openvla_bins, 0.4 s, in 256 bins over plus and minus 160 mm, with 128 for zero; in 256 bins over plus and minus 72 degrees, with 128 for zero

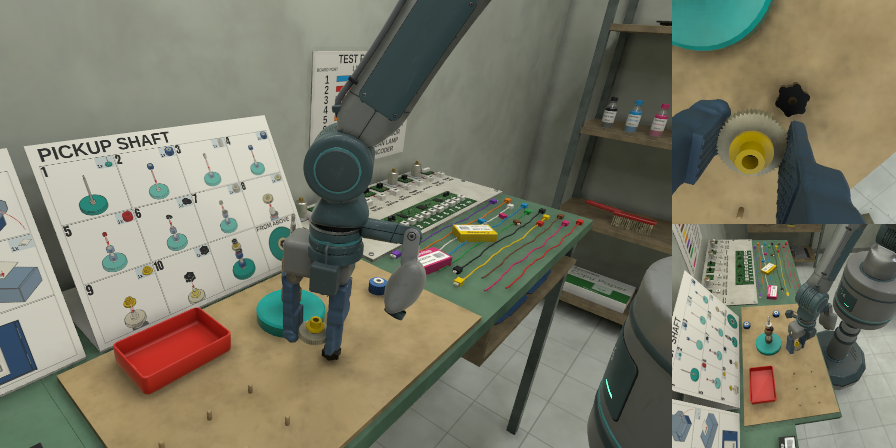R -11 155 602, -6 91 42, 96 18 -24, 38. Base. Camera 1248, 6 -91 -41

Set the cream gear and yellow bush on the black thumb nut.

128 133 129 128 128 128 97 128 128 128
